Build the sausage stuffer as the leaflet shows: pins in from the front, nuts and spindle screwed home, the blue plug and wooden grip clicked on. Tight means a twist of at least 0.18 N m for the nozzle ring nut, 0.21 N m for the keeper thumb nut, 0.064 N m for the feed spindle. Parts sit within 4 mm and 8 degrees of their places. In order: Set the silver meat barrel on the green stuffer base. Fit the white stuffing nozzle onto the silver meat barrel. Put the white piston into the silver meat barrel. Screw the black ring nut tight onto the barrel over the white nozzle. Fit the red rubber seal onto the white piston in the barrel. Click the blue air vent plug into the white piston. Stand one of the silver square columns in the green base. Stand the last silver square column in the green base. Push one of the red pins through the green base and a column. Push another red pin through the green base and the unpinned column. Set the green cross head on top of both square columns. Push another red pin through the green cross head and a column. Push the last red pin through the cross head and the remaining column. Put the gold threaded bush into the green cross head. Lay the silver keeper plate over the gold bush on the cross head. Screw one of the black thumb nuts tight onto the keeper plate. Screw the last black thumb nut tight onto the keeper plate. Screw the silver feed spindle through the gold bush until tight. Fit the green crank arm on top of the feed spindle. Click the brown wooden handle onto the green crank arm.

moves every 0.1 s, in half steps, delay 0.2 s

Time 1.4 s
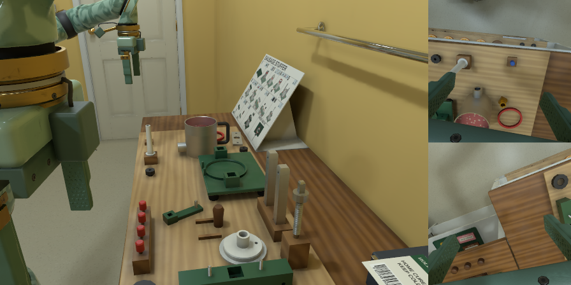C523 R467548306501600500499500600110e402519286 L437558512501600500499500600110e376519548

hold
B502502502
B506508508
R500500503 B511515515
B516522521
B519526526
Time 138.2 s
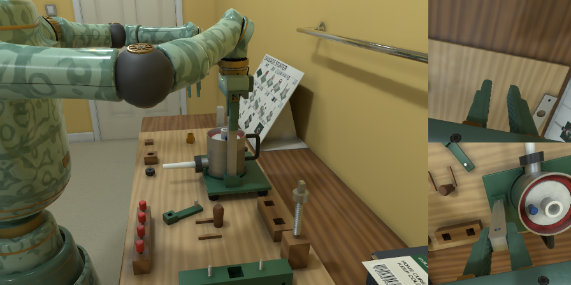C523 R511572438501600501483499599020e474528376 L483585555502600500599498513022e410531570

R497520500
R499518502
R500510500
R498502499
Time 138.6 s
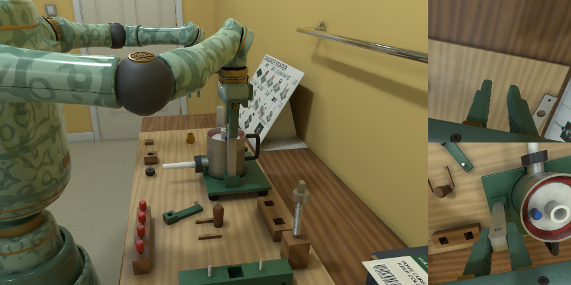C523 R511577438501600501483499599020e474531376 L483585555502600500599498513022e410531570

hold
hold
R498500499499500502512
hold
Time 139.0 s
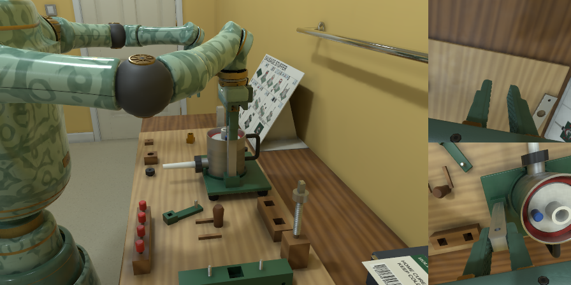C523 R511577438501600501483499599020e473531376 L483585555502600500599498513022e410531570

R500498500
R500488500e500500503
R497474500
R496458499500502500500
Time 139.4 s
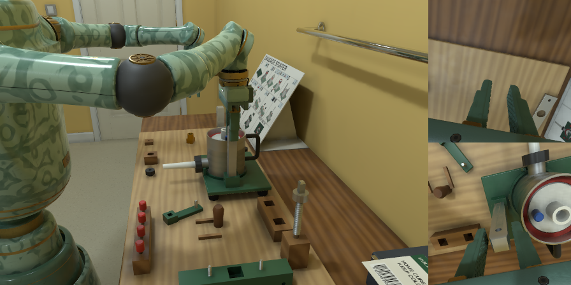C523 R512577438500600500483500599032e474531376 L483585555502600500599498513022e410531570

R494446495502504501503
R481460482504512508500
R464486468506522518500
R443518449509534528500
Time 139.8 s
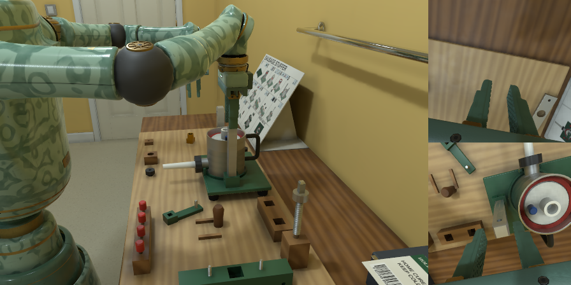C523 R510568437499600501486499599035e474527376 L483585555502600500599498513022e410531570

R428542436512544536500
R422552431514550540500
R422552431514550540500e458550394
R419552432516550541500
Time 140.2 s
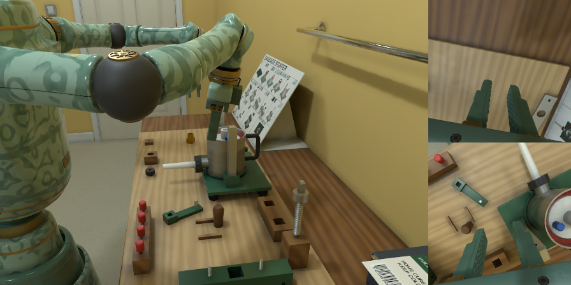C523 R495575424477596515520490598035e470530355 L483585555502600500599498513022e410531570

R420552430516550541500
R423552433514550540500
R426550435513548538500
R433548446512542536500
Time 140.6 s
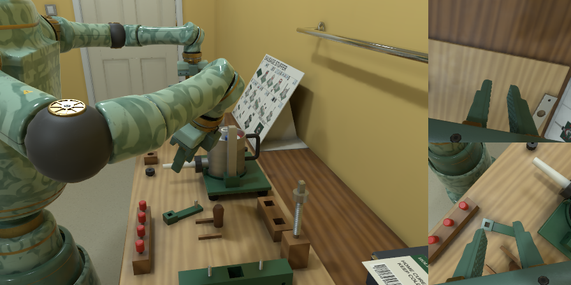C523 R479586410461584537557490582035e456540332 L483585555502600500599498513022e410531570

R445542460510534529500
R458536482506522518500
R470528499504512508500
R482520506
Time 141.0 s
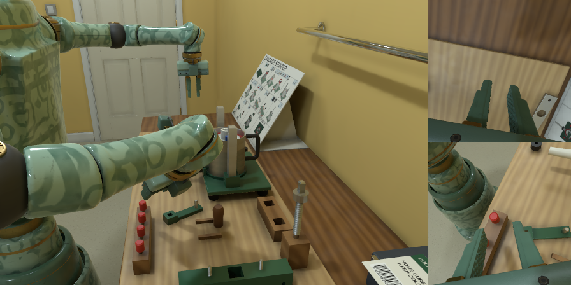C523 R467595401456572554577498564035e442543320 L483585555502600500599498513022e410531570

R491514505
R496506505
hold
hold
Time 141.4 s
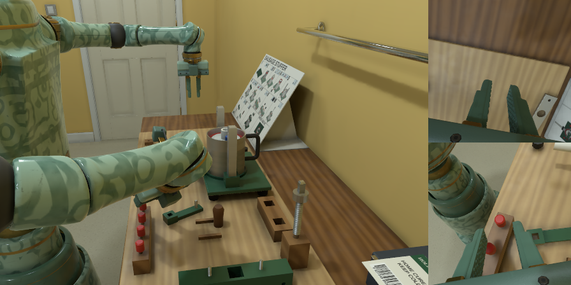C523 R464599403457571555578499563035e441545320 L483585555502600500599498513022e410531570

hold
R490512510
R484526520499500502500
R481528523
R485522519
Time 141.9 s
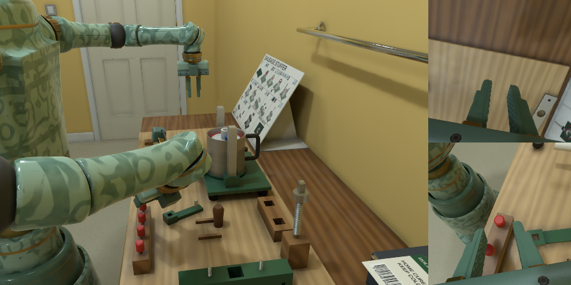C523 R464600403457571555578499563035e441545320 L483585555502600500599498513022e410531570

R487516513
R491510508
hold
hold
